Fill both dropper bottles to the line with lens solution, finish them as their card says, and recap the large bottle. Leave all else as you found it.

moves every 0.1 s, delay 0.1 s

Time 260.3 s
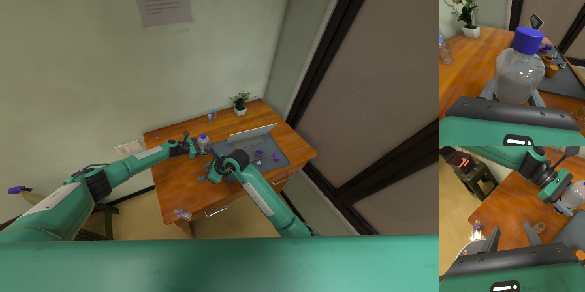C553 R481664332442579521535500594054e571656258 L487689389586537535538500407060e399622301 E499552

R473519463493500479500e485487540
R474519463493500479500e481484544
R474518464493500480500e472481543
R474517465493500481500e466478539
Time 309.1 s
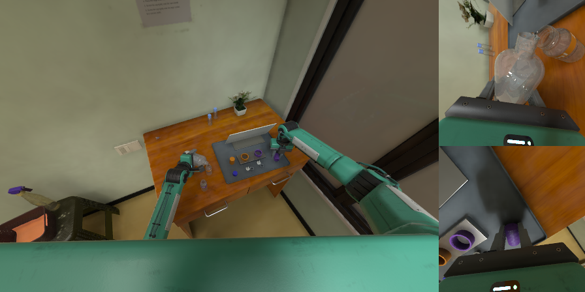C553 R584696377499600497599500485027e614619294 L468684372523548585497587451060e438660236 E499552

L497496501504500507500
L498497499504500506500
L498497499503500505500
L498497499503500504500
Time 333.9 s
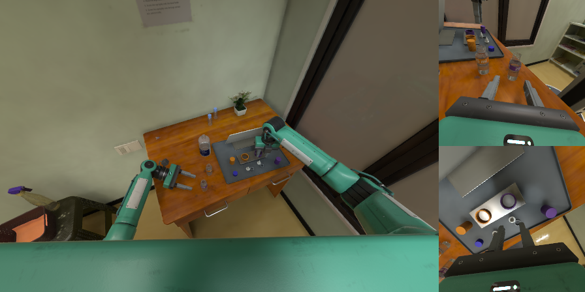C553 R558678368500600501600500492033e610625291 L469689333593534484483500401054e414656251 E499552

hold
hold
hold
hold
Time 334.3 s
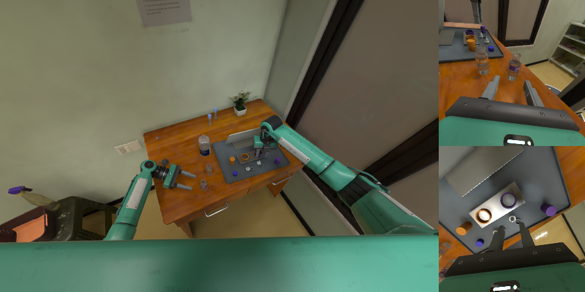C553 R557678368500600500600500491033e610625292 L469689334593534484483500401054e414656252 E499552

hold
L501500499
hold
hold
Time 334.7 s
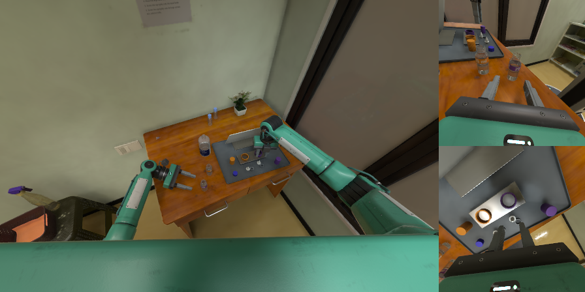C553 R557678368500600500600500491033e610625292 L469689334593534484483500401054e414656252 E499552

R500500499500500500495 L500499499500500500495
R501507498 L504500498
R501516497 L510502497
R501521497 L519505494
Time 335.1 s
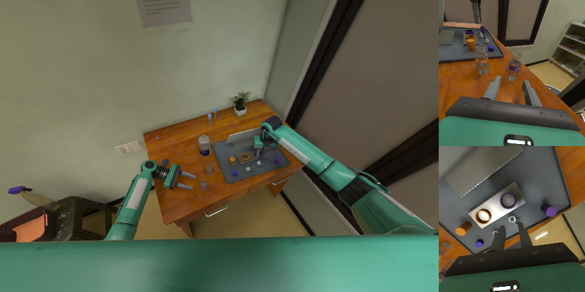C553 R558680368500600500600500491028e610625291 L470689333593534484483500401049e415656251 E499552

R501522498500500500495 L526506492
R500520499 L525507493
R499516499 L521506495500500500495
R499511499 L517505496
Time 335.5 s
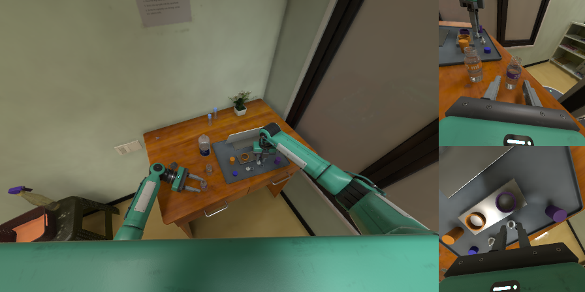C553 R558690367500600500600500491023e608628290 L479692331593534484483500401049e420657250 E499552

R500506499501500500495 L515504496
R500502499 L510503498
R500500499500500500495 L505502499
L502500499
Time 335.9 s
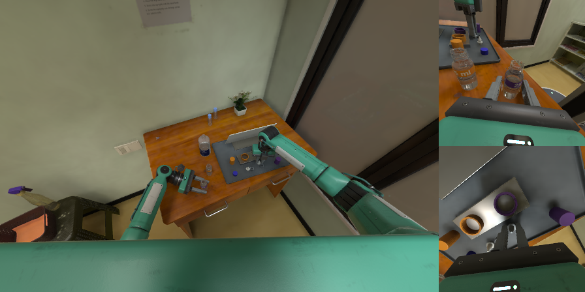C553 R558693367500600501600500491013e607629289 L486695330593534484483500401044e423658249 E499552

R499498500500500500496
L500499499
L500499499500500500495
R500499499
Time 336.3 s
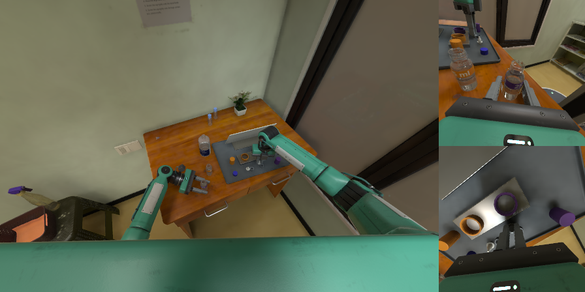C553 R558693367500600500600500491011e607629289 L486695329593534484483500401044e424658249 E499552

R500499499500500500497 L500499499501500500495
hold
L499499499500500500495
R500499499
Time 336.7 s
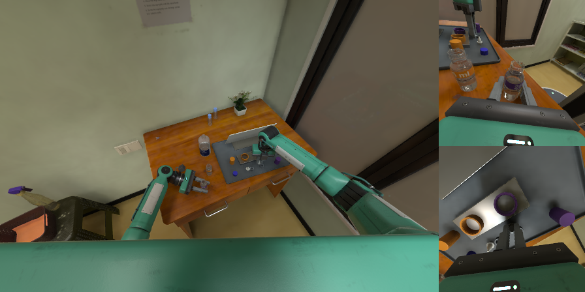C553 R558693367500600500600500491011e607629289 L486695329593534484483500401032e423658249 E499552

L500499499500500500495
hold
hold
hold
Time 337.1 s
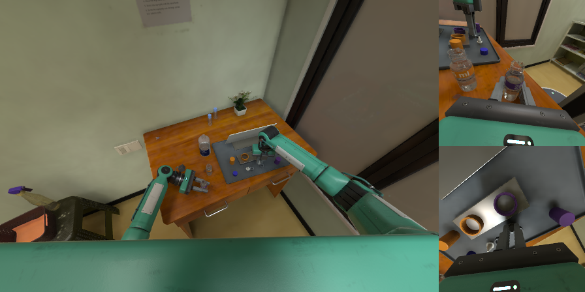C553 R558693367500600500600500491011e607629289 L486695329592535484483500401031e424658249 E499552

R500494499
R500488499 L499500500500500499505
R498479499500499500500
R493473496500498500500
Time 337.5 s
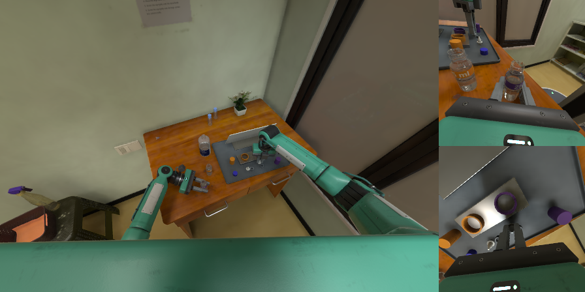C553 R558691367500600500600500491011e608628290 L486695329593534484483500401031e424658249 E499552

R480471490500496500500 L500500499
R468471484500493500500
R461471481500491500500
R460471479500491499500e484502509
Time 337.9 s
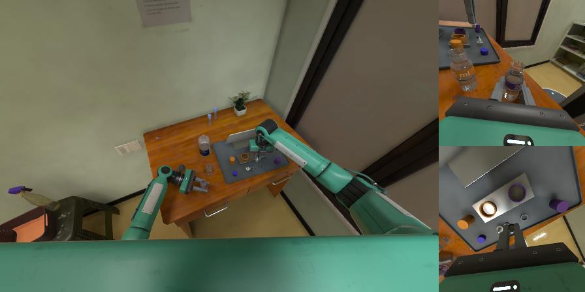C553 R550679364500600500600500498011e608626292 L486695330593534484483500401031e424658249 E499552

R460472479500491500500
R460473480500491500500e484495516
R460477480500492500500e485490520
R458482479499492500500e484487521
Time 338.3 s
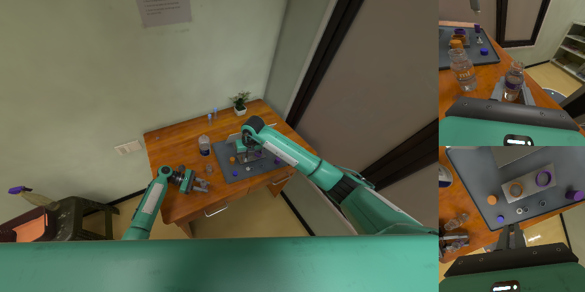C552 R530666354500600501599500514011e600624299 L486695330593534484483500401031e424658249 E499552

R457488478499491500500e480489520
R456492477500491500500e475494517
R455498477500491500500e474493517
R455502477500491500500e470495515
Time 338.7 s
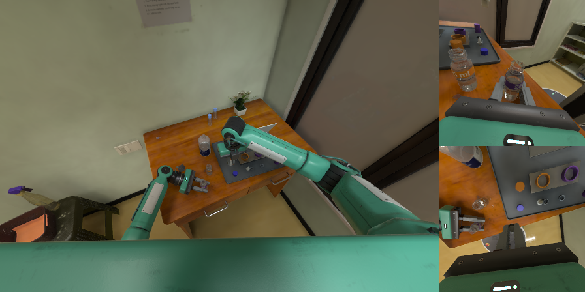C553 R512661346500600500597499525011e593622305 L487695330593534484483500401031e424658249 E499552

R454504477500491500500
R455506477500491501500
R463508481500493501500
R473511486500495500500
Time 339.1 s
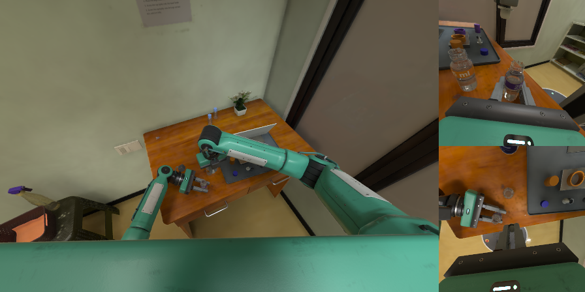C553 R490664336500600500592500540011e576622310 L487695329593534484483500401031e424658249 E499552

R486513492
R496513497500499501500
R501510499
R501506499
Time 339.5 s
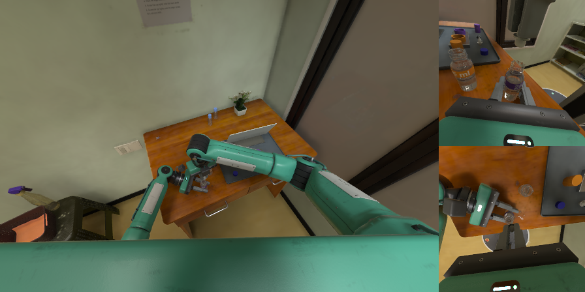C553 R484670333500600500590500543011e573624309 L487695329593534484483500401031e424658249 E499552

R500503499
R500501500
R501500500
hold
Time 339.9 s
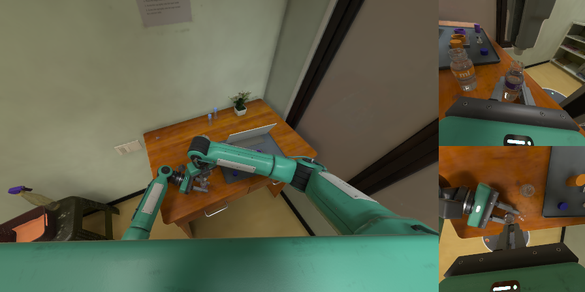C553 R484671333500600500590500543011e573624309 L487695330593534484483500401031e424658249 E499552

hold
hold
hold
hold
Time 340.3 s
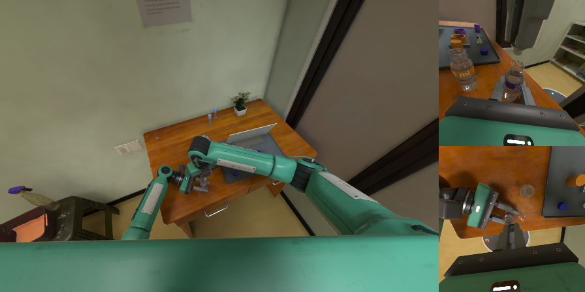C553 R485671333500600500590500543011e573624309 L487695330593534484483500401031e424658249 E499552

hold
hold
hold
hold
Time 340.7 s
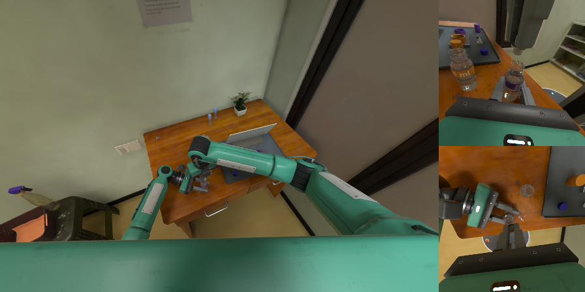C553 R485671333500600500590500543011e573624309 L487695330593534484483500401031e424658249 E499552

hold
R501500499500500500494
R500500499500500500494
R499499499500500500494
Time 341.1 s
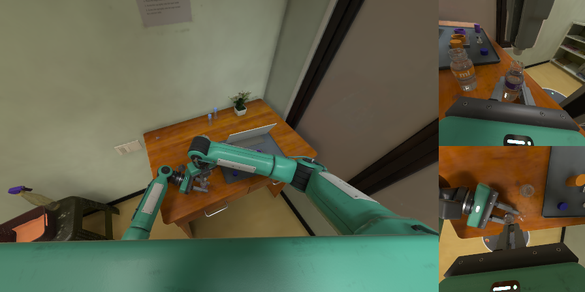C553 R485671333500600500590500543011e573624309 L487695330593534484483500401031e424658249 E499552

R498499498
R498499498
R498499498
R497499499
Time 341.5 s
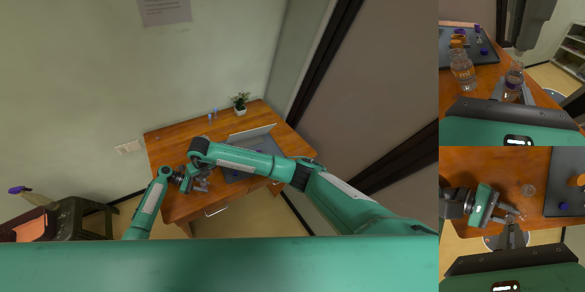C553 R484671333500600500590500543011e572624309 L487695330593534484483500401031e424658249 E499552

R497500499
R499503498
R500505498
R501506499
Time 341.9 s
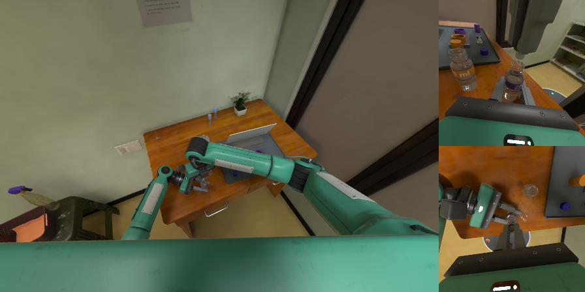C553 R483672333500600500590500543011e571625309 L487695329593534484483500401031e424658249 E499552

R501506499
R501506499
R500506500
R501505499
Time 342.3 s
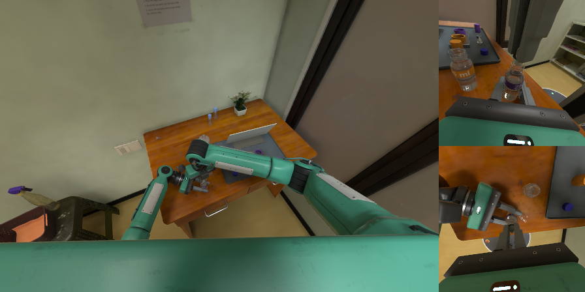C553 R483675333500600500590500543011e571625308 L487695330593534484483500401031e424658249 E499552

R501502499
hold
hold
R501500499
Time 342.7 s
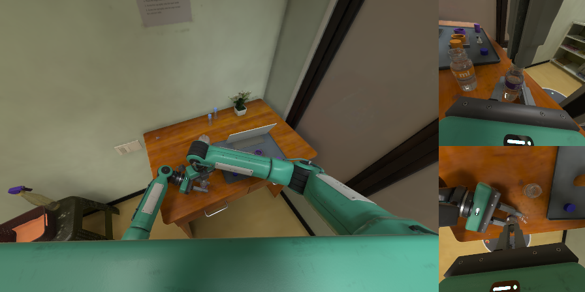C553 R483676333500600500590500543011e571626308 L487695329593534484483500401031e424658249 E499552

R501501499
R501502499
R501504499
R501507499
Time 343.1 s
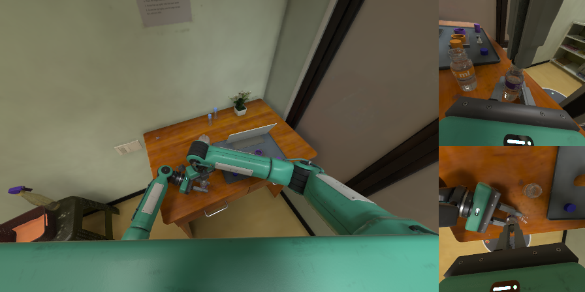C552 R483677333500600500590500543011e571626308 L487695330593534484483500401031e424658249 E499552

R501509499
R501511499
R501513499
R501515499
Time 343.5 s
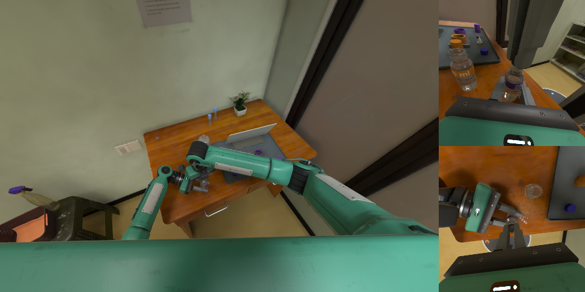C552 R482677333500600500590500543011e571626308 L486695330593534484483500401031e424658250 E499552

R501516499
R501516499
R501517499
hold
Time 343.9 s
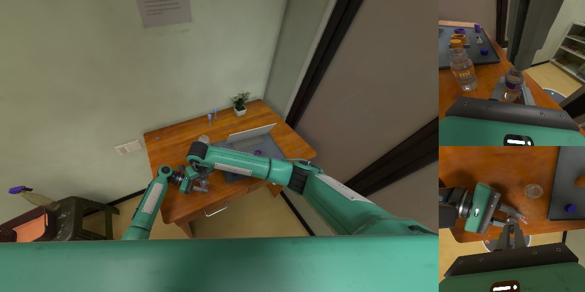C552 R482678334500600500590500543011e570626309 L486695330593534484483500401031e424658250 E499552

hold
R501515499
R501513499
R501508499
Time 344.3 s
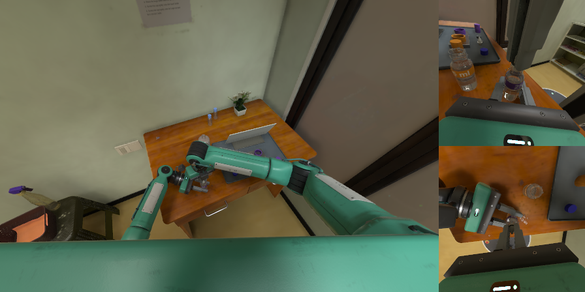C552 R482678334500600500590500543011e570626309 L486695330593534484483500401031e424658250 E499552

R501503499
R501500499
R501498499
R501497499
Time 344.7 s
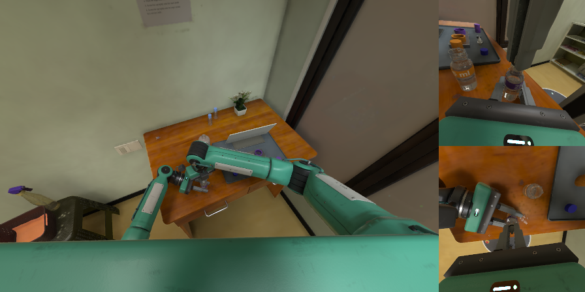C552 R483677333500600500590500543011e571626308 L487694330593534484483500401031e424658249 E499552

R501496498
hold
hold
hold
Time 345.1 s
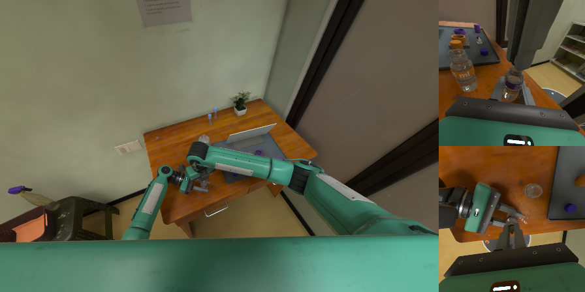C553 R483677333500600500590500543011e571626308 L487694329593534484483500401031e424658249 E499552

R500499499
R500500499500500500519
hold
R501500499
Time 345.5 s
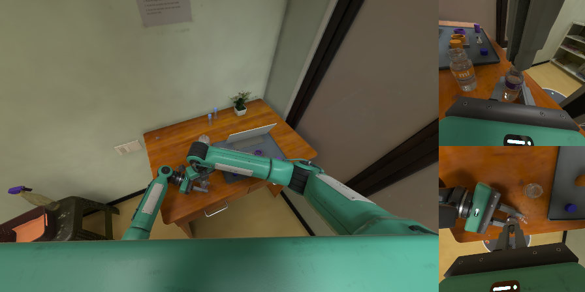C553 R483677333500600500590500543023e571626307 L487695329593534484483500401031e424658249 E499552

hold
R501499500
R500493500
R501487499
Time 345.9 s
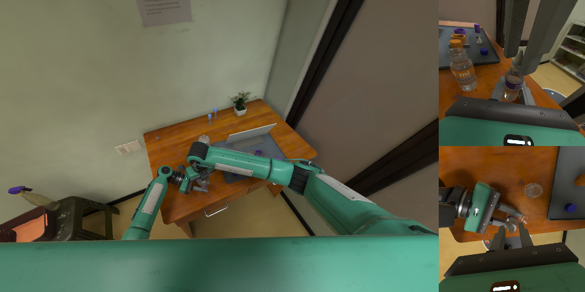C553 R483677333500600500590500543030e571626308 L487695329593534484483500401031e424658249 E499552

R503479500
R508476502500499500500
R524485508500496500500
R541497514500494500500e535494498
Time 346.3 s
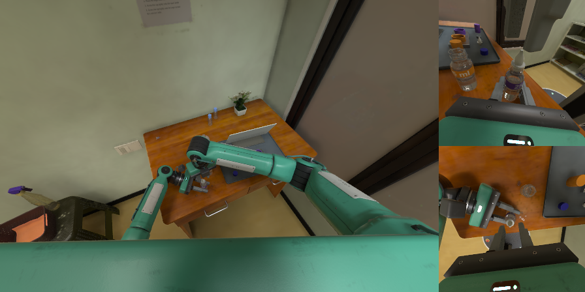C553 R486668334500600501590500544030e576622310 L487695329593533484483500401031e424658249 E499552

R549504517500493500500e541494494
R550505517499493500500e541492494
R550505518499493500500
R549505518500493500518
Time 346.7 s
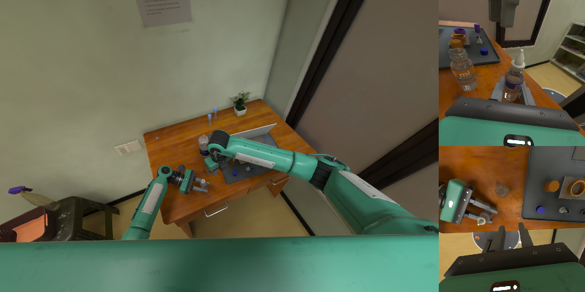C553 R507670341500600500585500553030e595619307 L486695330593534484483500401031e424658249 E499552

R549504517500493500500
R549504517500493500500
R549504517500492500500
R549504517500492500500
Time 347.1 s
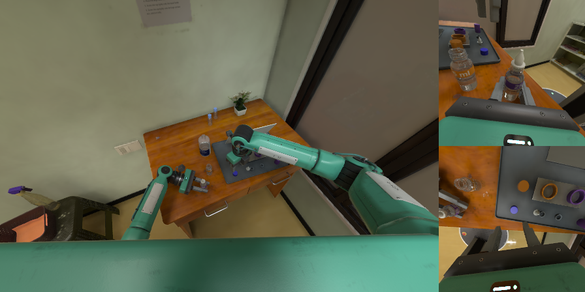C553 R529672349499600500578500562048e611613302 L486695329593534484483500401031e424658249 E499552

R549504517500493500500
R549505518500493499500
R548504518500493500500
R548504518500493500500
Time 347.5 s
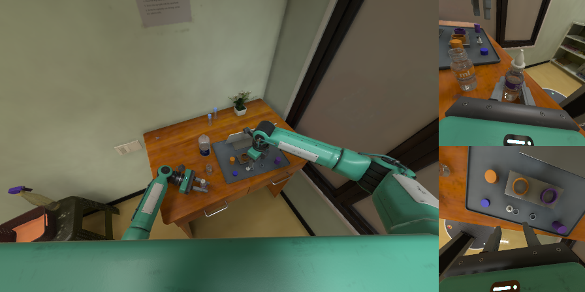C553 R548674355500600500571500570048e620609298 L486695330593534484483500401031e424658249 E499552

R548504517500493500500
R548504517500493500500
R547504516500493500500
R543504515501494500500
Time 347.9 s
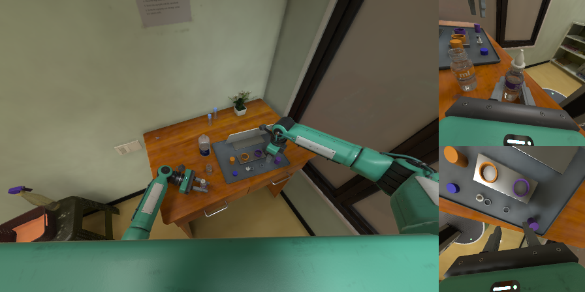C553 R573676364499600500562501578048e629603292 L486695329593534484483500401031e423658249 E499552

R531502511501495500500
R519500507
R508500503500499499500
hold
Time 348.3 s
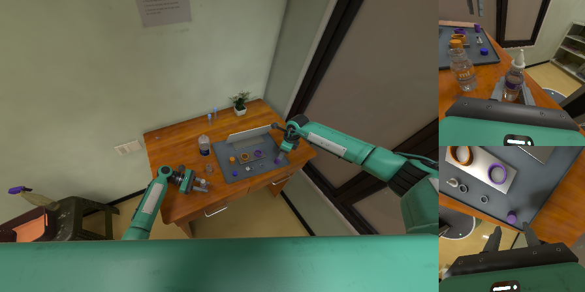C553 R584678368499600500557500582048e631601291 L486695329593534484483500401031e423658249 E499552

hold
R499498499
hold
hold
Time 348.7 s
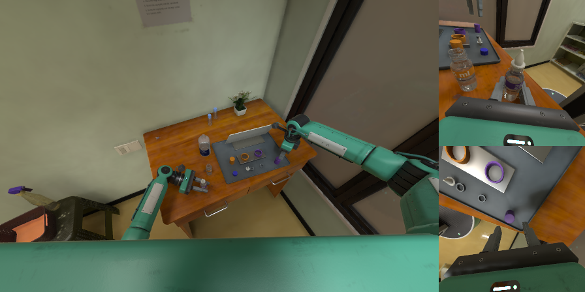C553 R585678368500600500557500582048e631601291 L486695329593534484483500401031e423658249 E499552

R499499499
R498498499
hold
R499499499
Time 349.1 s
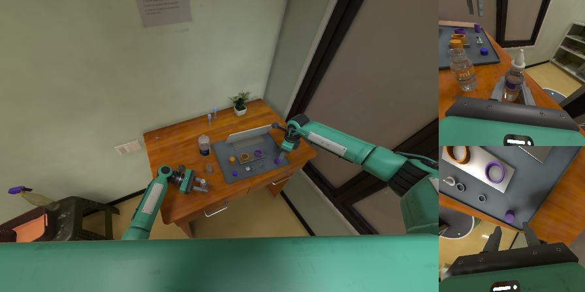C553 R585677368500600500557500582048e631601291 L486695329593534484483500401031e423658249 E499552

hold
hold
R497507499500500500495
R495515500
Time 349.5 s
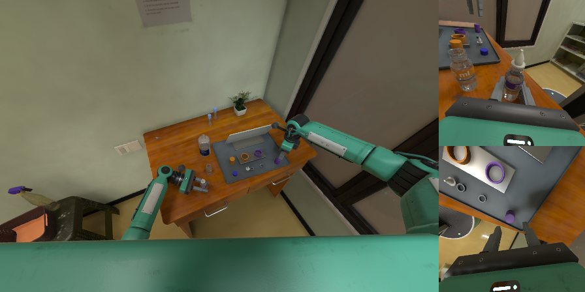C553 R585677368500600500557500582048e631601291 L486695329593534484483500401031e423658249 E499552

R494521500
R494523500500500500496
R497521499
R499516499
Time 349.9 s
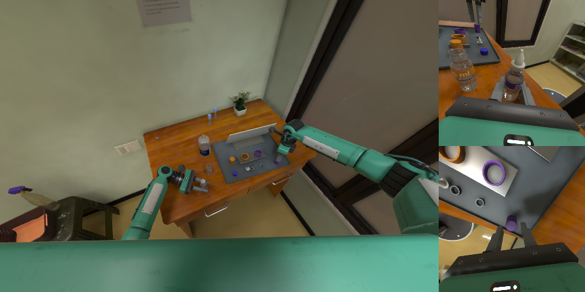C553 R583688369500600500557500582039e627606292 L486695329593534484483500401031e423658249 E499552

R500511499
R499507499
hold
hold
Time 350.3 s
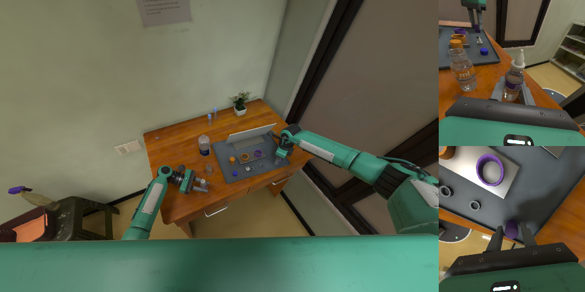C553 R583693369500600500557500582039e626608292 L486695329593534484483500401031e423658249 E499552

R499499499501500500493
hold
R500499500500500500493
R500498500
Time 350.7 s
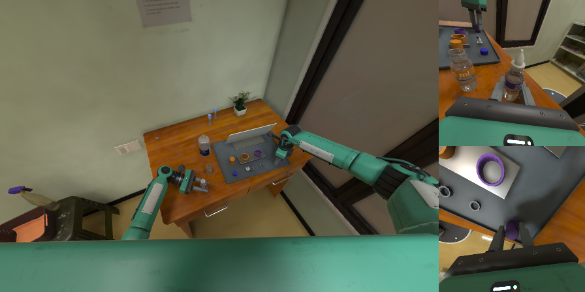C553 R583693368500600500557500582027e626608292 L486695329593534484483500401031e423658249 E499552

R499498499500500500493
hold
hold
hold
